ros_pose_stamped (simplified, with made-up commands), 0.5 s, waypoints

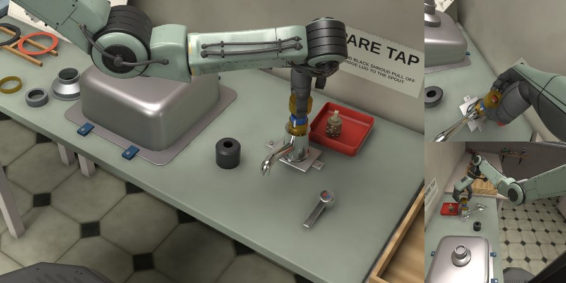R 543 -429 157, 0 0 -100, 86 52 0, 41, tips 20 24 149, 31 84 150, 8 84 150, -14 51 68. Camera -339 -881 974, 57 45 -69, 61 -79 -1
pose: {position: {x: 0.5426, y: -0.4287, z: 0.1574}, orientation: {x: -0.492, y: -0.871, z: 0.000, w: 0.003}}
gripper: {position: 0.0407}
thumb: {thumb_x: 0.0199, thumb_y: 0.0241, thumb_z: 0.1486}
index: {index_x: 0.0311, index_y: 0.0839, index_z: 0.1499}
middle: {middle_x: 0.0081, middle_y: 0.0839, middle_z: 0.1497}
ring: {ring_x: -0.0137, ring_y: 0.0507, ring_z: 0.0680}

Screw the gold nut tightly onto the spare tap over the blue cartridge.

pose: {position: {x: 0.5427, y: -0.4290, z: 0.1244}, orientation: {x: -0.492, y: -0.871, z: 0.000, w: 0.002}}
gripper: {position: 0.0260}
thumb: {thumb_x: 0.0206, thumb_y: 0.0401, thumb_z: 0.1456}
index: {index_x: 0.0300, index_y: 0.0755, index_z: 0.1480}
middle: {middle_x: 0.0080, middle_y: 0.0765, middle_z: 0.1476}
ring: {ring_x: -0.0137, ring_y: 0.0508, ring_z: 0.0679}
